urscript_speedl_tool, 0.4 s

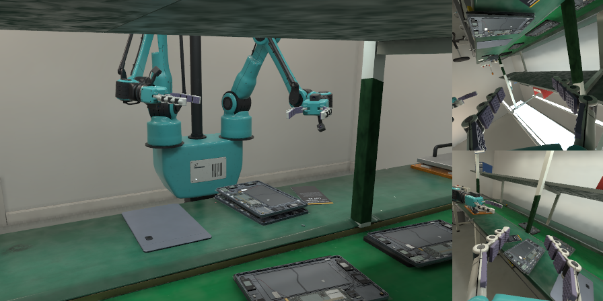R -116 117 1217, 90 11 -43, -43 -2 -90, 80. L 258 168 1242, -45 9 -89, 89 -5 -46, 100. Camera 403, 0 22 97, 100 0 0

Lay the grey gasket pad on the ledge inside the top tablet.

speedl(in_tool([-0.073, 0.074, 0.209, 0.07, -0.29, -0.01]), a=5) # right
rq_move(175) # right
speedl(in_tool([0.039, 0.005, 0.024, 0.25, 0.18, 0.66]), a=5) # left
rq_move(35) # left
